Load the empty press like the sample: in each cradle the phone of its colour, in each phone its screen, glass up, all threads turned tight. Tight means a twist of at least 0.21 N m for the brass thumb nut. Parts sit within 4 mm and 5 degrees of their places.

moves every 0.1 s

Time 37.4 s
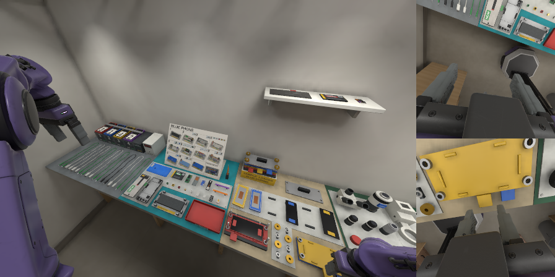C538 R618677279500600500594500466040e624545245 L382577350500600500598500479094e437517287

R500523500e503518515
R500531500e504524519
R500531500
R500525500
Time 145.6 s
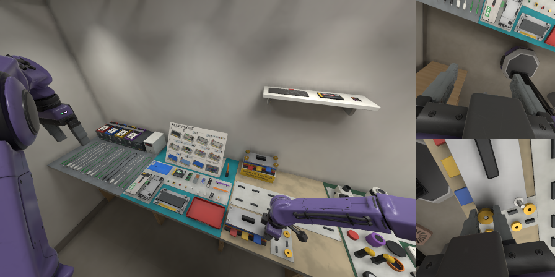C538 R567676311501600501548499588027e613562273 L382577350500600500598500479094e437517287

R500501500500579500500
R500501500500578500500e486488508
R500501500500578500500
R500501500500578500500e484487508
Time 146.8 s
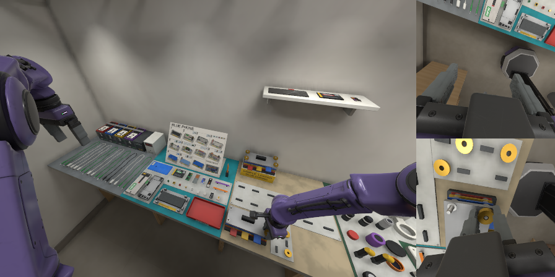C538 R567676311500600499491499400027e592547281 L382578350500600500598500479094e437517287

R499501499499578500500e430481513
R499501499499578499500e436488509
R499501500500578499500e444494507
R499501500500578499500e449498504
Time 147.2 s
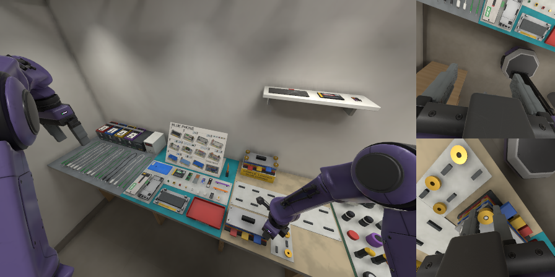C538 R567676311499600499418498443027e572542285 L382578350500600500598500479094e437517287

R499501500500574499510e453501503
R499501500500554499507
hold
hold
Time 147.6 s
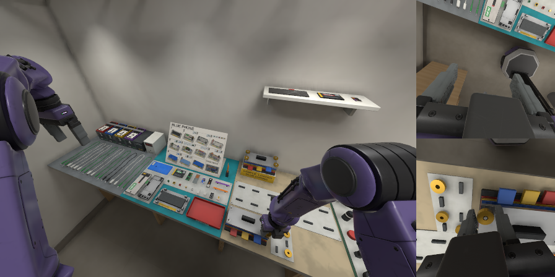C538 R567676311499600500400499507034e561542285 L382578350500600500598500479094e437517287

R501500500500499500500
R501500499500477500500
R500500500500453500500
R500500500500435500500
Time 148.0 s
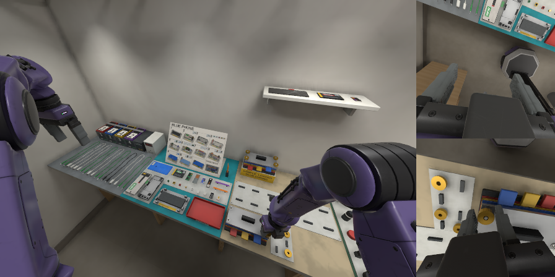C538 R567676311499600500401499489034e561542285 L382578350500600500598500479094e437517287

R500500500500427500500
R500500500500425500500
R500500500500425500500
R500499500500425500500
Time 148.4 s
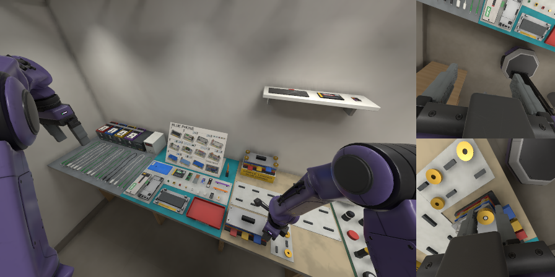C538 R567676311500600499441499419034e566542285 L382578350500600500598500479094e437517287

R500499500500424500500
R500500500500424500500e522501498
R500500500500424500500
R500500500500425500500
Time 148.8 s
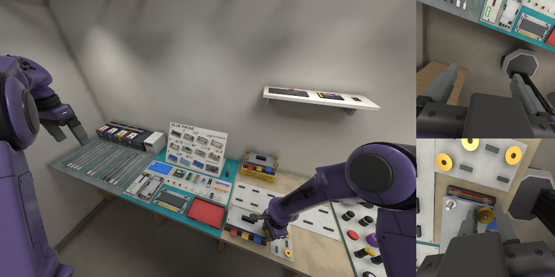C538 R567676311500600499512499401034e573542285 L382578350500600500598500479094e437517287

R501500500500425500500
R501500500500425500500
R500500500500424500500e530506496
R500500500500424500500
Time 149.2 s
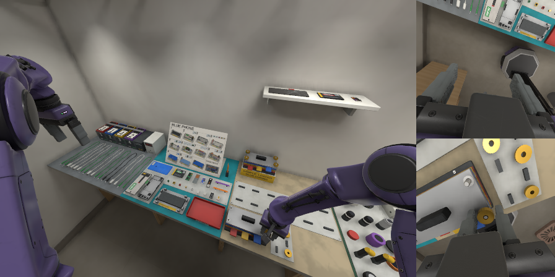C538 R567676311501600500588499452034e581543284 L382578350500600500598500479094e437517287

R500500500500424500500
R501500500500425500500e536512492
R500500500500425500500
R500499500501425500500e535516490
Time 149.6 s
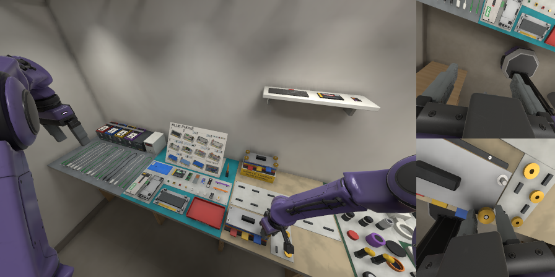C538 R567676311501600500594500535034e592547282 L382578350500600500598500479094e437517287

R500500500501424500500
R501500500501424500500e531518489
R501500501500424500500
R500500500500424500500
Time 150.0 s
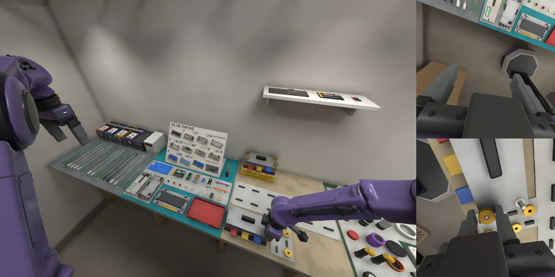C538 R567676311500600501535499594034e602552278 L382578350500600500598500479094e437517287

R500499501500424500500e522517491
R500500500500424500500
R500500500500424500500e519516491
R500500500500424500500
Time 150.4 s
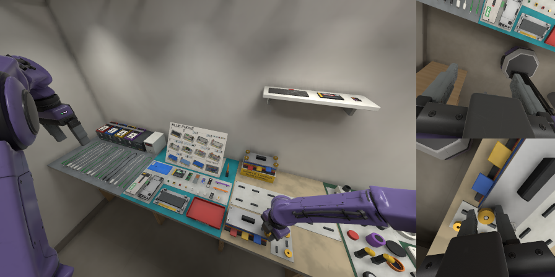C538 R567676311499600500453500588034e609557275 L382578350500600500598500479094e437517287

R500500500501424500500e515515492
R500499500501424500500
R500500499500424500500e512513493
R500500500500424500500
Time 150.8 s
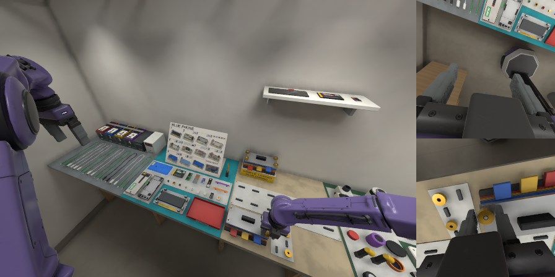C538 R567676311499600500403499522034e613562273 L382578350500600500598500479094e437517287

R500500500500428500500e510513494
R500500500500448500500
R500499500500471500500
hold
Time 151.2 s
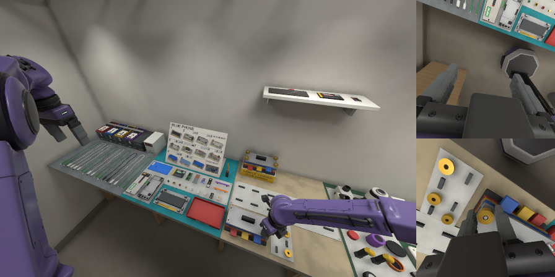C538 R567676311500600499409500459034e615565272 L382578350500600500598500479094e437517287

hold
hold
hold
R500500500500523500483
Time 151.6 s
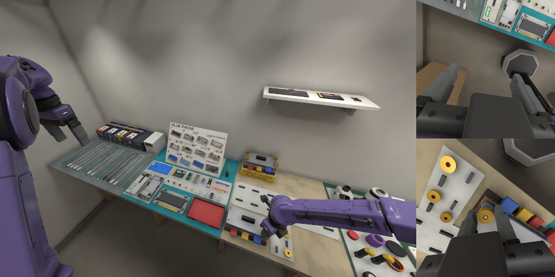C538 R567676311500600499410500457034e615565272 L382578350500600500598500479094e437517287

R500500500500547500500e495493503
R499500500500567500500
R499500500500574500500e492490505
R500500500500576500500
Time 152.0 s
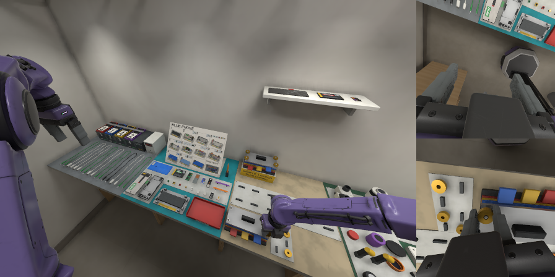C538 R567676311500600500401500515026e613562273 L382578350500600500598500479094e437517287

R500500500500576500500
R500500500500576500500e487487507
R500501500500576500500
R500501500500576500500e485486507
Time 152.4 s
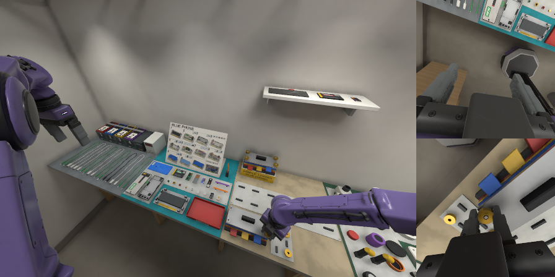C538 R567676311500600500446500584026e609558275 L382578350500600500598500479094e437517287

R500501500500576500500
R500501500500576500500e480486509
R500501499500576500500
R500501499500576500500e476484509
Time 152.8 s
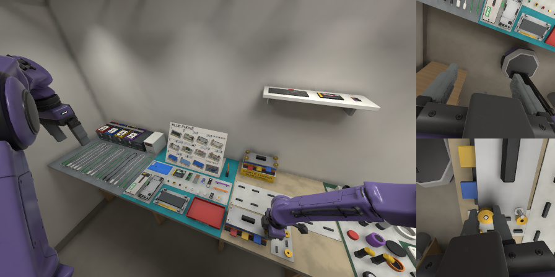C538 R567676311500600501518499598026e603553278 L382578350500600500598500479094e437517287

R500501499500577500500
R500501499500577500500e470484510
R500501499500576500500
R500501499500576500500
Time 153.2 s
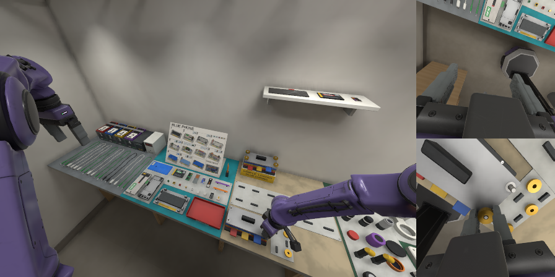C538 R567676311500600501586499551026e594547281 L382578350500600500598500479094e437517287

R500501499500576500500e466488508
R500501499499576500500
R500501499499576500500
R500501499500576500500
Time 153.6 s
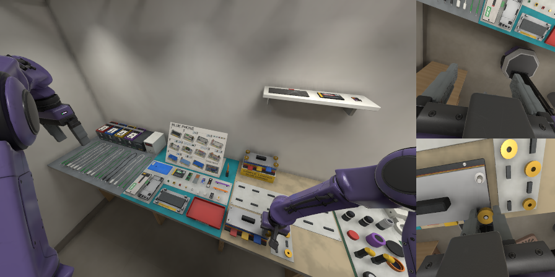C538 R567676311501600500595499469026e583544283 L382578350500600500598500479094e437517287

R500501499500576500500
R499501499500576500500
R499501499500576500500
R499501499500576500500e480498502
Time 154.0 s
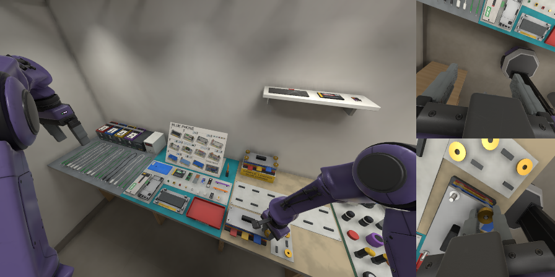C538 R567676311500600500539499408026e574542284 L382578350500600500598500479094e437517287

R499501499500576500500
R499501499500576500500
R499501499500576500500
R499501499500576500500
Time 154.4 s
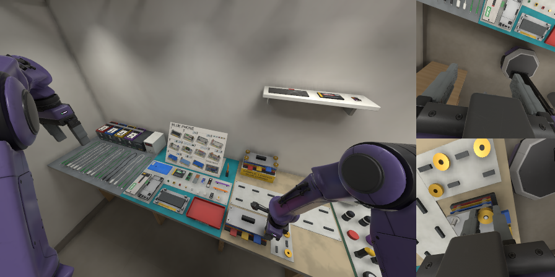C538 R567676311500600500447500415026e568541285 L382577350500600500598500479094e437517287

R499501499500576500500
R499501499500576500500
R499501500500572500510
R499501500500552500508
